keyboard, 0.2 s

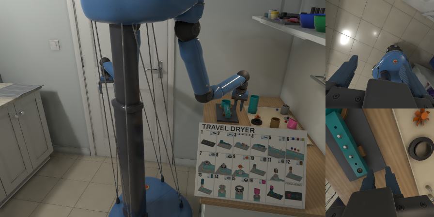R 485 627 1361, 4 99 13, 92 1 -38, 25. L -415 619 1652, 0 100 0, 100 0 9, 94. Base. Camera 1547, 0 42 91, 100 0 0

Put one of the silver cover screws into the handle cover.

R> d28 f5 s51 k2 e12 j1
